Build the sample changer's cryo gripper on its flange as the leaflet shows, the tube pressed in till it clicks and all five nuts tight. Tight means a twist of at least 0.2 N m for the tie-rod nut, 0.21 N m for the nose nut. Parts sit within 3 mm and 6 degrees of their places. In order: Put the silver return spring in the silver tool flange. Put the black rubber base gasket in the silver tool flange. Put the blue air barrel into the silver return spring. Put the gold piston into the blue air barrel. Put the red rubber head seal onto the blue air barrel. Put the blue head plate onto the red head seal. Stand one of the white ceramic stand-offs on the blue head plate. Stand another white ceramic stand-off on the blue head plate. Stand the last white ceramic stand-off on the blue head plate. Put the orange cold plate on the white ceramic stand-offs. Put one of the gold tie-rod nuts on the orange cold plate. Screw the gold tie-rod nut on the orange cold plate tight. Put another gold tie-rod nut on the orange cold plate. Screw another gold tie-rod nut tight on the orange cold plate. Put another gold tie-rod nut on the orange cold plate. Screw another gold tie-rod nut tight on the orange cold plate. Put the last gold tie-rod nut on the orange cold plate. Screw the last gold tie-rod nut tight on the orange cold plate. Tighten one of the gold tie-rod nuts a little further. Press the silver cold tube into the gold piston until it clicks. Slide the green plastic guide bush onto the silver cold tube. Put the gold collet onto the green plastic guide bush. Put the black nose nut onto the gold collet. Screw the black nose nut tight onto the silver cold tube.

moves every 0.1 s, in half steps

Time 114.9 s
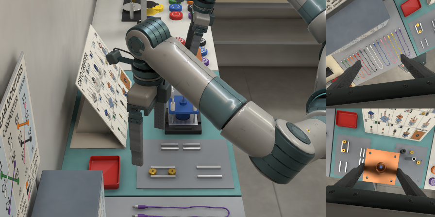C535 R522730650479598500499500600104e588663717 L493696491500600500534500594128e559667453

R500534518e497524513
R502524508e495514505
Re496506501
hold
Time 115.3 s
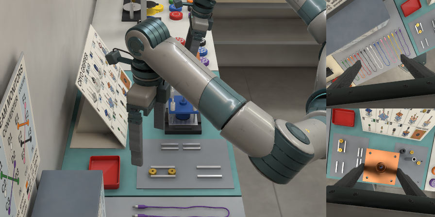C535 R521735652479598500499500600104e588666719 L493696491500600500534500594128e559668453

hold
hold
R504500501
R504504501
R504510501
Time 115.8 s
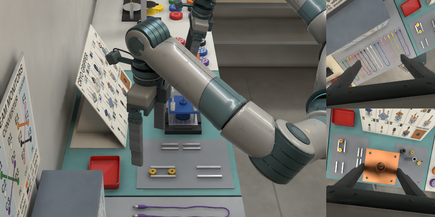C535 R521736652479598500499500600104e588666719 L493696491500600500534500594128e559668453

R502510500500500500500
R502510500
R504508499
R504504501
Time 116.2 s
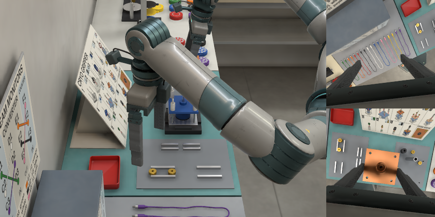C535 R521738651479598500499500600104e587667719 L493696491500600500534500594128e559668453

hold
hold
hold
R502510500
R502530500
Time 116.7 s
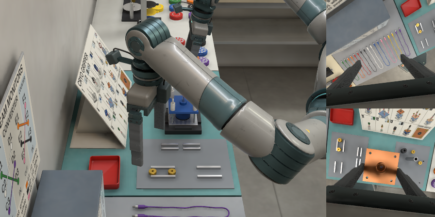C535 R521739652479598500499500600104e587668719 L493696491500600500534500594128e559668453

R504560501
R504580501e481540506
R504592501e479544507
R504592501e479544505
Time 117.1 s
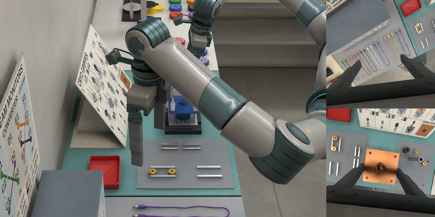C535 R521752652479598500499500600104e584674720 L493696491500600500534500594128e558668453

R504574499
R504554501
R504534499
R504524501
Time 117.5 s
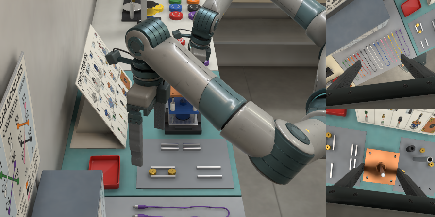C535 R521763651479598500499500600104e581679721 L493696491500600500534500594128e559668453

R504516501
R504512501
hold
hold
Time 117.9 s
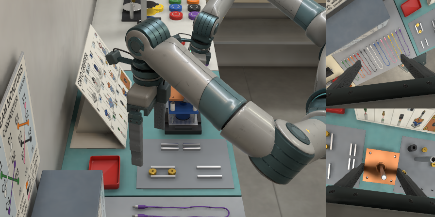C535 R522767651479598500499500600104e581682721 L493696491500600500534500594128e559668453

R502496502
hold
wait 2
R504502499
R504510499
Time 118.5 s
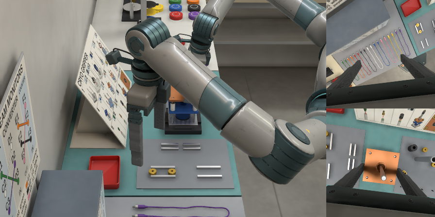C535 R521767652479598500499500600104e581682721 L493696491500600500534500594128e559668453

R504516501
R502514502
hold
R502504502500500500510
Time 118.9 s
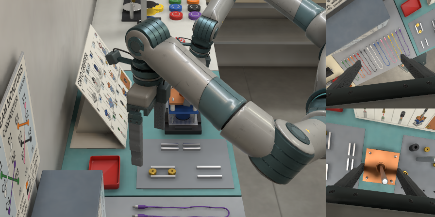C535 R521771651479598500499500600104e580684721 L493696491500600500534500594128e559668453

R502500502500500500509
R504502501
hold
hold
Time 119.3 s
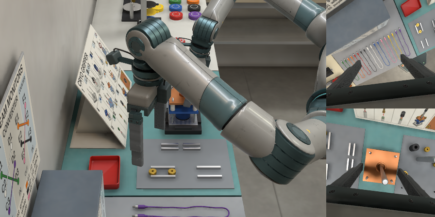C535 R521771651479598500499500600113e580684721 L493696491500600500534500594128e558668453

hold
hold
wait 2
R502480502
R502460502
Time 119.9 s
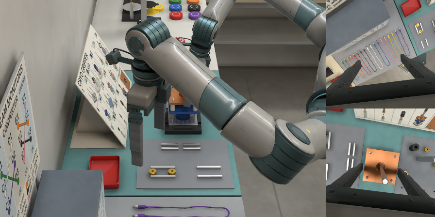C535 R522770651480598500499500600113e580684721 L493696491500600500534500594128e558668453

R502424502e516458497
R502396502e523442493
R502372500e527432490
R502364502e528434488
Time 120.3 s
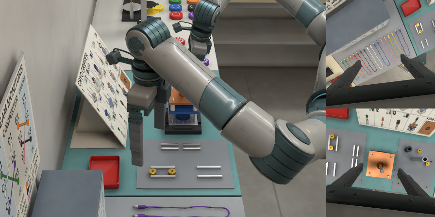C535 R521753651479598500499500600113e583676721 L493696491500600500534500594128e558668453

R500360502500498500500e528436488
R500364508500496500460
R493386522500488498460
R484416538501478496460
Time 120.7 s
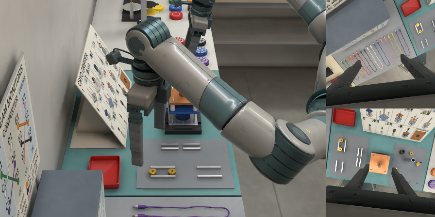C535 R521734653479598499496500600072e588666720 L493696491500600500534500594128e558667453

R472462561503466493465
R463500576502458491500
R459530585502454491500
R457546587502452491500
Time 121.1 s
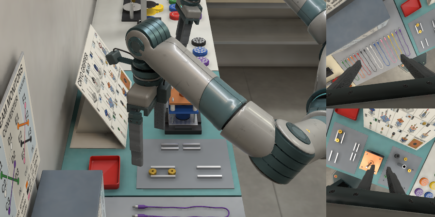C535 R514732665485599496472500596037e589671723 L493696491500600500534500594128e558667453

R460550589504452491500
R460552589505452493500
R458554591505452493500
R458554591505450493500
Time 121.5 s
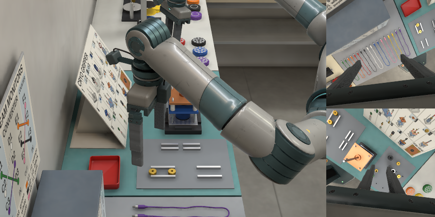C535 R507741679492599494447500585037e586680726 L493696491500600500534500594128e558668453

R458554591507450494500e475544497
R458554591509450494500e471538490
R456558591509452494500e470536486
R458566589509452494500
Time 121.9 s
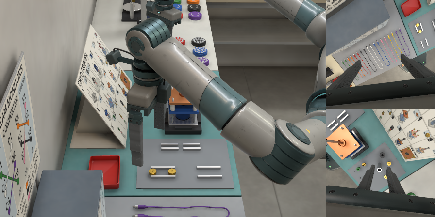C535 R499750694497600496425500567037e582687725 L493696491500600500534500594128e559668453

R461584582507456494500
R466602571505462497500
R478622552506472499500
R488632531
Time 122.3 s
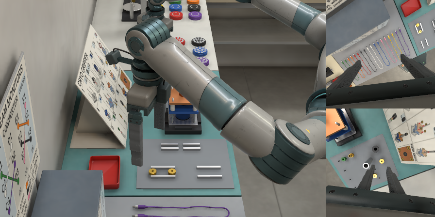C535 R493767705500600499413501550037e577696723 L493696491500600500534500594128e559668453

R497632515502492502500
R499624506
R502602502
R502574500
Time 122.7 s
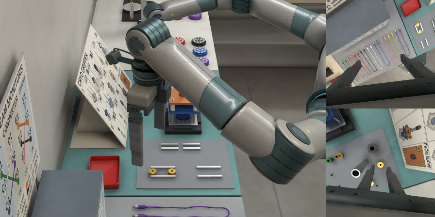C535 R493787706500600499412500548037e576707724 L493696491500600500534500594128e559668452

R502542500
hold
hold
hold
hold
